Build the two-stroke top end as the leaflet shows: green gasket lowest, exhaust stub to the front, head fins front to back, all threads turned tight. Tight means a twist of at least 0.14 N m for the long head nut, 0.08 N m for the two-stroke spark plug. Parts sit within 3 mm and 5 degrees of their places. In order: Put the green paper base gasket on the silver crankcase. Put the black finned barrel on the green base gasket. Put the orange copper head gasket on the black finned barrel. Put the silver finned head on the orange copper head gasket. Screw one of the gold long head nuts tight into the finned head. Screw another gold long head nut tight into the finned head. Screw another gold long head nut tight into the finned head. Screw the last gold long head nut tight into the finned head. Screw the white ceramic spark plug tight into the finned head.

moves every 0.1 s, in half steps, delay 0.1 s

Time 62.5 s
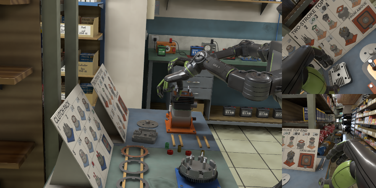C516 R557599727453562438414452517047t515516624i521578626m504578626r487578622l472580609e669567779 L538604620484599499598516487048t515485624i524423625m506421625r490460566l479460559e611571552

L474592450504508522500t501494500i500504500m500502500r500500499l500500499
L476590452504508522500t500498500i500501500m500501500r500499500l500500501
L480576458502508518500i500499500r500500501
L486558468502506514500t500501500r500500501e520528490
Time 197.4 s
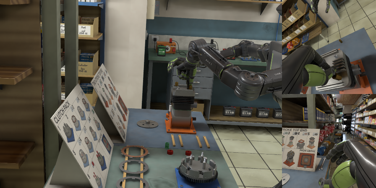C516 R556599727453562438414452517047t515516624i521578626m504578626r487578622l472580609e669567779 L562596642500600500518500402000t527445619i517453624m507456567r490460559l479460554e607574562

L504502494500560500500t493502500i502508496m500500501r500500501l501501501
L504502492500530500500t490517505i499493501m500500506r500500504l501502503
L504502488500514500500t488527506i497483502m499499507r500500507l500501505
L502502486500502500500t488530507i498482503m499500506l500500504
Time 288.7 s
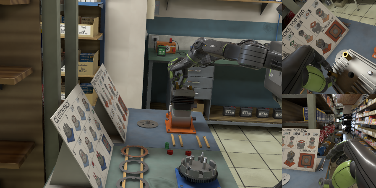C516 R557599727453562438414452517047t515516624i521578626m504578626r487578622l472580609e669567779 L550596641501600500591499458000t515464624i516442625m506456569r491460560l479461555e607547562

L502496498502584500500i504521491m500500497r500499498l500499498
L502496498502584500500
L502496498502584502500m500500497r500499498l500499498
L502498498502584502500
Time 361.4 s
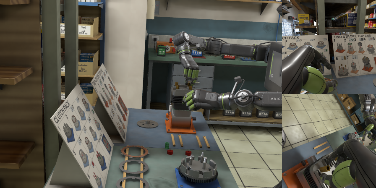C516 R566597655489599496546501411014t515526625i516567625m506544574r490540566l479539560e607562729 L554598570454562563586549515015t515474624i515431625m506457574r490460566l478461560e666569513

R508498504486514524500
R506498504488514524500
R508498502488514526500
R508500502490514526500
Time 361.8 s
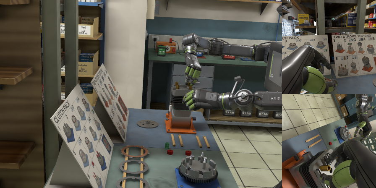C516 R567597656470595489536501407015t515526625i516567625m506543574r490540566l479539560e612564740 L554598570454563563586549515015t515474624i515431625m506457574r490460566l478461560e666569513

R508500504490514526500i499501500
R506502504490514528500
R506502502492514528500e524500532
R506502502494514526500
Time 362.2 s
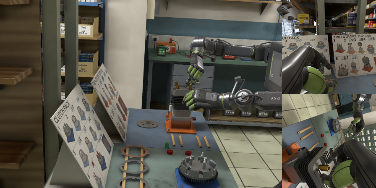C516 R567597656450586487526500403015t515525625i515568625m506543574r490540566l479539560e617566749 L555598570454562563586549515015t515474624i515432625m506457574r490460566l479461560e666569513

R506502502494514526500
R506502502494512526500
R506500502496506516500
R504498502498502506500
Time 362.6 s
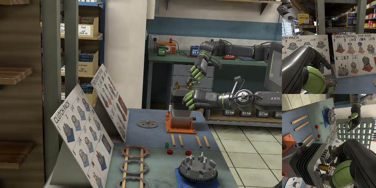C516 R567597656434575489517500401015t515525625i515568625m506544574r490540566l479539560e621566753 L554598570454563563586549515015t515474624i515432625m506457574r490460566l479461560e666569513

hold
hold
R502498500t500507499i500495500
R502496500
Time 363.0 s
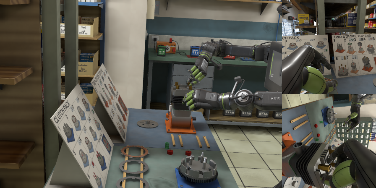C516 R567597656434574489516500401015t515525625i515568625m506544574r490540566l479539560e622567754 L554598570454563563586549515015t515474624i515432625m506457574r490460566l479461560e666569513

R500496500500506500500i500495500
R500498498500516500500t500504500i501495500
R502498498500522500500i501495500
R504498500500524500500t500498500i501495500
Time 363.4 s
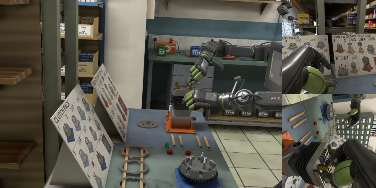C516 R567597655433574494509500400005t515532624i516561626m506544574r490540566l479539560e621567753 L554598571454563563586549515015t515474624i515432625m506457574r490460566l479461560e666569513

R504498498500524500500t500498500i500495500
R504498498500526500500t501508498i501492497
R502498500500530500500t502526491i504477489m501500497r500501498l500500498
R502498500500532500500t505539481i508465479r500500497
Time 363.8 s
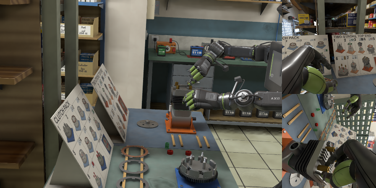C516 R567597655434574507490500401002t515533624i516557625m506544574r490540566l479539559e618568749 L554598570454563563586549515015t515474624i515432625m506457574r490460566l479461560e666569513

R502498498500532502500t505541477i508462475m500500497r500500497l501500497
R502498498500532502500t506541477m500500497r500500497
R502496498500534500500t506540478m500500497r500500497l501500498e476496462
R502496496500534500500m500500497r500500497l500500498
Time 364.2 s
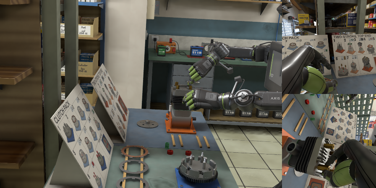C516 R567597655437574523466500406000t515535624i516557625m506544570r490540562l479539556e614569743 L554598571454563563586549515015t515474624i515432625m506457574r490460566l479461560e666569513

R502496496500532500500m500500497r500500497l500500498
R502498496500532500500
R502498496502532500500m500500497r500501497l500501498
R502496496502530500500
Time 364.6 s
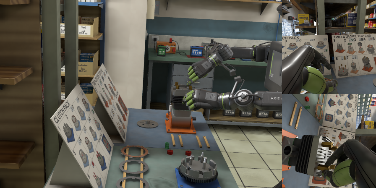C516 R567597655445574537444500417000t515535624i516556625m506544567r490540559l479539554e609568734 L554598571454563563586549515015t515474624i515432625m506457574r490460566l479461560e666569513

R502496498500524500500m500500497l500501498
R504498498500516500500
Rm500501498r500501499l500501499
hold
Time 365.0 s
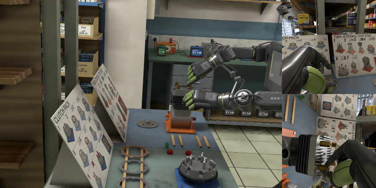C516 R567597655451574546431500427000t515535624i516556625m507544563r490541557l478541552e606568727 L554598570454563563586549515015t515474624i515432625m506457574r490460566l479461560e666569513

hold
R502498500502508500500r499502499
R502498498502516500500
R502496498500520500500e490490470
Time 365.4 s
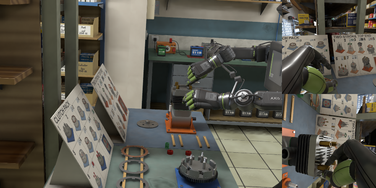C516 R567597655453574548428500430000t515535624i516556625m507545563r490543556l478541551e605568725 L554598570454563563586549515015t515474624i515432625m506457574r490460566l479461560e666569513

R502496498500522500500
R502496498500522500500
R502498498500520498500
hold
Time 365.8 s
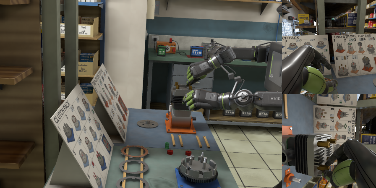C516 R566597655461574555418500443000t515535624i516556625m507545563r490543556l478542551e603567719 L554598570454563563586549515015t515474624i515432625m506457574r490460566l479461560e666569513

hold
R502498502500500500500
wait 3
R502498502500500500500
hold
hold
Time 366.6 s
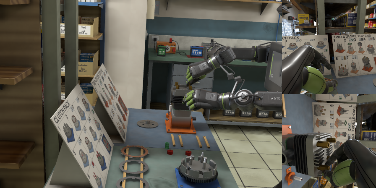C516 R566597655464574556416500446000t515535624i516556625m507545563r490543556l478541551e603567717 L554598570454563563586549515015t515474624i515432625m506457574r490460566l479461560e666569513

hold
Rt506539479i508463477
Rt502520493i503481492
Rt500499500i500501500
Rt500498500i500502500
Rt500496500i500504500
Rt500491500i499509500m500499503r500498502l500499502
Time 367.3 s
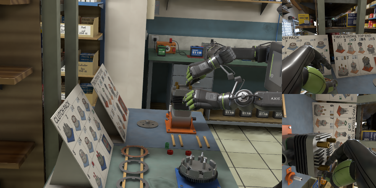C516 R566597655464574557416500446003t515533624i516558625m507545563r490543556l478541551e603567717 L554598570454563563586549515015t515474624i515432625m506457574r490460566l479461560e666569513

Ri499509500m500499504r500499504l501497503
Rt500496500i499506500m500499508r501497504l501498505
Rr500499505l500499503
R502498502500498500500m500501504r500500504l500500502
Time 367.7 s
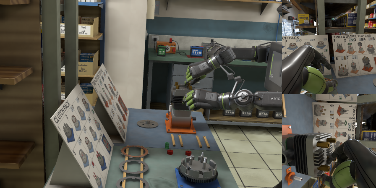C516 R566597655464574557416500446015t515525624i515567625m507544566r490542559l478539554e603567717 L554598570454563563586549515015t515474624i515432625m506457574r490460566l479461560e666569513

R502496504500496500500i500499500m500500502r500500504l501500502
R504496504500486500500m500500502r500500502l501500502
R504496504500474500500r500500502
R506498504500466500500m499500502r500500502l500500502
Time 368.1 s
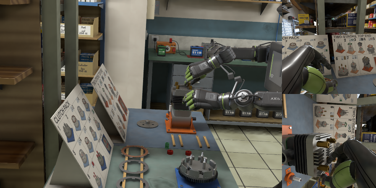C516 R566597655462574556417500444016t515525624i515568625m507544572r490540564l479539557e603567719 L554598570454562563586549515015t515474624i515432625m506457574r490460566l479461560e666569513

R506498506500464500500
R506498506500462500500
R504498506500462500500m500500501
R504498506500462500500
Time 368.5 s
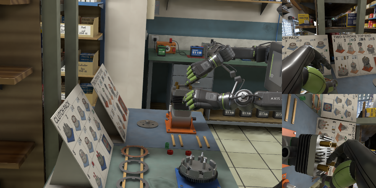C516 R567597655450574545434501425015t515525624i515568625m506543574r490540566l479539559e607568729 L554598570454563563586549515015t515474624i515432625m506457574r490460566l479461560e666569513

R504498506498462500500
R506498506498462500500
R504498506500462500500
R504498508500462500500e526492542
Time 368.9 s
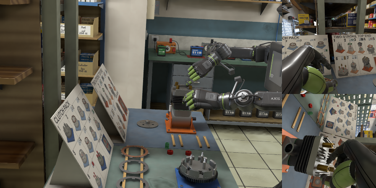C516 R567597655438574526461500408015t515525624i515568625m506543574r490540566l479539559e612569740 L554598570454562563586549515015t515474624i515432625m506457574r490460566l479461560e666569513

R502498508500462500500
R504498506500462500500
R502500506500464498500
R502498506500468498500
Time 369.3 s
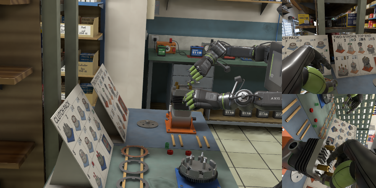C516 R567597655433574509488501401015t515525624i515568625m506543574r490540566l479539559e617567748 L554598570454562563586549515015t515474624i515432625m506457574r490460566l479461560e666569513

R502498506498472500500
R502498506498474500500
R502500506500474500500
R502500504500482500500
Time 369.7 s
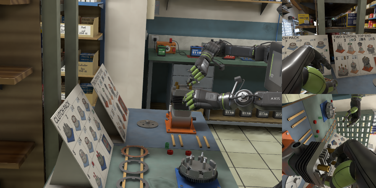C516 R567597655433574493510500401015t515525624i515568625m506543574r490540566l479539559e621566753 L554598570454562563586549515015t515474624i515432625m506457574r490460566l479461560e666569513

R502498502500492500500
hold
Ri500499500
Rt500504500i500495500
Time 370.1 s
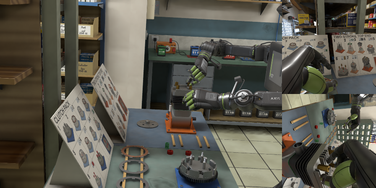C516 R567597655434574488519500402015t515525624i515568625m506543574r490540566l479539559e621566754 L554598570454562563586549515015t515474624i515432625m506457574r490460566l479461560e666569513

hold
Rt500504500i500495500
Rt500504500i500495500
Ri500495500
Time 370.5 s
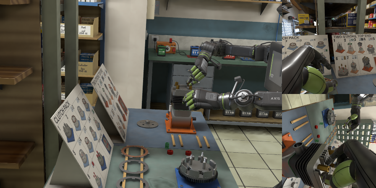C516 R567597655434574488519500402008t515530624i515562626m506543574r490540566l479539559e621566753 L554598570454563563586549515015t515474624i515432625m506457574r490460566l479461560e666569513

Rt500503500i501495500
Rt500504500i501495500
Rt500504500i500497500
Rt501509497i502490496m500500499r500500499
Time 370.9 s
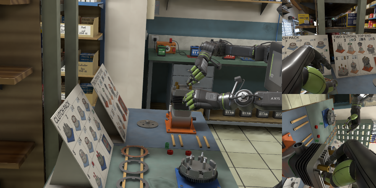C516 R567597655434574488519500402003t515533625i516558626m506543574r490540566l479539559e621566753 L554598570454563563586549515015t515474624i515432625m506457574r490460566l479461560e666569513

Rt503525489i505474487m500500497r500500497l500501498
Rt505538479i508462476l501500497
Rt505540478i508461474m500500497r500500497l501501497
R504498502500506500500m500500497r500500497l501501498
R504498500500514500500i509461474m500500497r500500497l501500498
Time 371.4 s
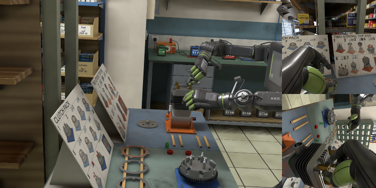C516 R567597655434574488519500402000t515535623i516556625m506544572r490540563l479539557e621566754 L554598570454563563586549515015t515474624i515432625m506457574r490460566l479461560e666569513

R502498500500518500500m500500497r500500497l500500498
R502498500500522502500t506539478m500500497r500500497l500500498
R502498500500524502500
R502498500500524500500m500500497r500501498l500501498
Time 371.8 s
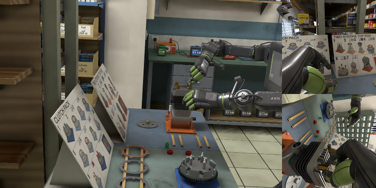C516 R567597655433574495508500400000t515535623i516556625m506544568r490540560l479540554e620567752 L554598570454562563586549515015t515474624i515432625m506457574r490460566l479461560e666569513

R502498498500528500500
R502498498500530500500m500500497r499501498l500501498e480498472
R502498498500532500500
R502498498500532500500
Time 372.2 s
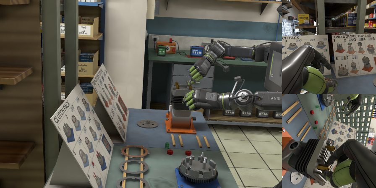C516 R567597655434574510486500401000t515535623i516556625m506544564r490541557l478541552e617567748 L554598570454563563586549515015t515474624i515432625m506457574r490460566l479461560e666569513

R502498498500532500500m500501499r500502499
R500498498500534502500
R500498498500534502500
R500498500500532500500
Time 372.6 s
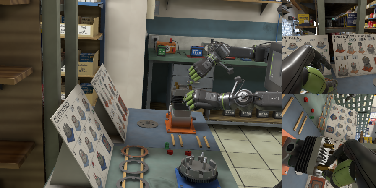C516 R567597655437574523466500406000t515535623i516556625m506545563r490542556l478541551e612568741 L554598570454563563586549515015t515474624i515432625m506457574r490460566l479461560e666569513

R500498500500532500500
R500496500502534500500
R500496500502534500500
R500496500500534500500e482490452
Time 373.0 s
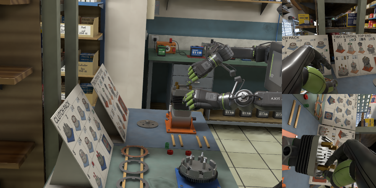C516 R567597655446574539441500419001t514535624i516556625m506545563r490543556l478541551e608568732 L554598570454563563586549515015t515474624i515432625m506457574r490460566l479461560e666569513

R500496500500528500500
R500496502502522500500
R502496502502514500500t509540477i508463476
hold
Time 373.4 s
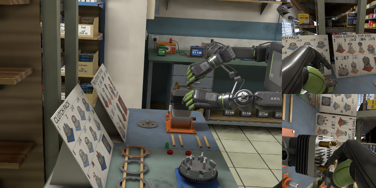C516 R566597655455574550426500433001t513534624i516555625m506545563r490543556l478541551e605567724 L554598570454563563586549515015t515474624i515432625m506457574r490460566l479461560e666569513

hold
R504496502500506500500
R502496502500514500500t510541477
R502498502500516500500
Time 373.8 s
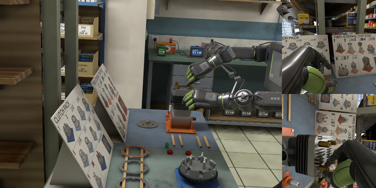C516 R566597655456574551424500435001t513534624i517555625m506545563r490543556l478541551e604567722 L554598570454563563586549515015t515474624i515432625m506457574r490460566l479461560e666569513

R502498502502516500500
R502498502502518500500
R502496502500516500500
R502496502500510498500
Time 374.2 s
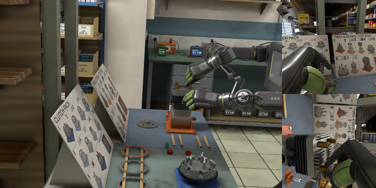C516 R566597655463574556416500445001t513534624i517555625m506545563r490543556l478541551e603567718 L554598570454563563586549515015t515474624i515432625m506457574r490460566l479461560e666569513

hold
Rt512541477i508463477
hold
Rt509533485i505471484
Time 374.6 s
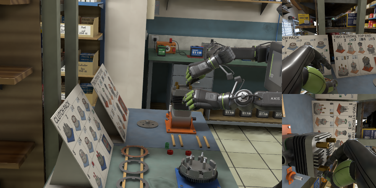C516 R566597655465574557414500448001t513534624i517555625m506545563r490543556l478541551e603567716 L554598570454563563586549515015t515474624i515432625m506457574r490460566l479461560e666569513

R504498502t503512496i502489496
Rt500499500i500501500
Rt499497500i499503500
Rt500496500i499505500
Rt501492500i498511500m500499505r500498504l500500503
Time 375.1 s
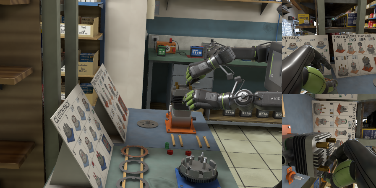C516 R566597655466574558414500448005t513531624i517558625m506545563r490543556l478541551e603567716 L554598570454563563586549515015t515474624i515432625m506457574r490460566l479461560e666569513

Rt502494500i498512500m500499504r500499503l500499503
R502498502t502497500i499506500m500499507r500498506l501498506
Rt501500500m500500504r500500504
Rm500501504r500500504l500500503
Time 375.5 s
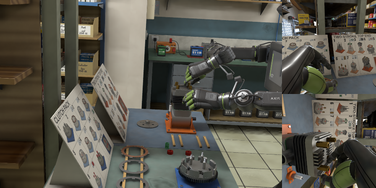C516 R566597655466574558414501449017t514525624i515569625m506544568r490541560l478540555e603567716 L554598570454563563586549515015t515474624i515432625m506457574r490460566l479461560e666569513

Rm500500502r500500502l500500502
Rm500500502r500500502l500500502
Rm500500502
Rm500500502r500499501
Rm500500502r500499501
R502494502
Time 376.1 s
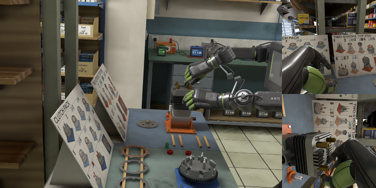C516 R566597655466574558414501449016t514525624i515569625m507544573r490541565l478539559e603567716 L554598570454563563586549515015t515474624i515432625m506457574r490460566l479461560e666569513

R500474506
R496456512496498498500t501499500i500501500e500466512
R480462538488496492500e514470552
R466482566478492486500
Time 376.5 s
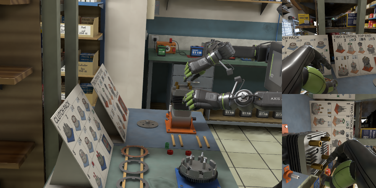C516 R565592656466576556415501448017t515525624i515569625m507544574r490540566l478539559e603563717 L554598570454562563586549515015t515474624i515432625m506457574r490460566l479461560e666569513

R458506580472490482500
R458524576470490482500
R464546562472490480500
R470566550472488478500
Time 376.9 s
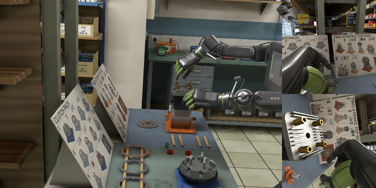C516 R556595671474589537418501442017t515524624i515570625m507544574r490540566l478539559e610566736 L554597571454563563586549515015t515474624i515432625m506457574r490460566l479461560e666569513

R474578544472488478500
R476582544472490478500
R478584544472490478500
R478582544472490480500
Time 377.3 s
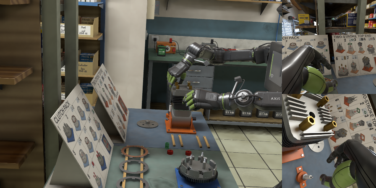C516 R552610678486597519423502436017t515524624i515570625m507544574r490540566l478539559e618577747 L554598570454562563586549515015t515474624i515432625m506457574r490460566l479461560e666569513

R480570538476490484500e520528514
R486550528482492488500
R494526514490496494500
hold
